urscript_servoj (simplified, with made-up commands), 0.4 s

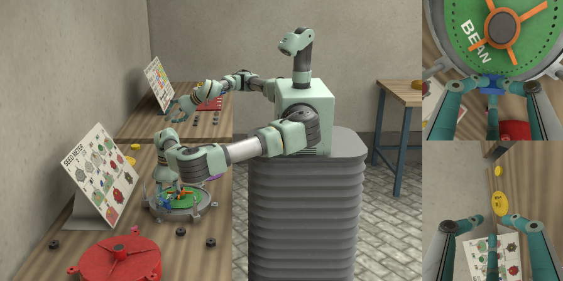R joints 80 66 -79 130 65 -100 -39, 557 -355 235, 79 -21 -58, -35 61 -71, 38, tips 0 -27 147, 23 14 146, -23 13 146. L joints 80 27 -90 98 107 -105 107, 524 111 63, 11 4 -99, -99 -4 -11, 17, tips 0 16 143, 15 -6 143, -15 -8 143. Torso joints 373. Base. Camera 255 1487 844, 6 -93 -37, -100 -5 -3
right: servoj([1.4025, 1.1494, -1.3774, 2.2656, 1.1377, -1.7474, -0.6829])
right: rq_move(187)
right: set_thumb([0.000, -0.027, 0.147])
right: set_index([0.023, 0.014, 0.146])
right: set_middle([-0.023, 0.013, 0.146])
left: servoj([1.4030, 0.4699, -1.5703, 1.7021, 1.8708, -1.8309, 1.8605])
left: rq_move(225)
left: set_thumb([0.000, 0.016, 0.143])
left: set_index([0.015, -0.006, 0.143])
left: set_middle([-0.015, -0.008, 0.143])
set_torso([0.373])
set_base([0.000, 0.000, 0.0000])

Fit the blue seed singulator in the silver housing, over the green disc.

right: rq_move(188)
right: set_thumb([0.000, -0.027, 0.146])
left: servoj([1.5118, 0.4655, -1.5579, 1.6215, 2.1202, -1.8930, 1.8029])
left: rq_move(177)
left: set_thumb([0.000, 0.031, 0.148])
left: set_index([0.028, -0.016, 0.148])
left: set_middle([-0.026, -0.015, 0.148])
set_base([0.000, 0.000, -0.0002])
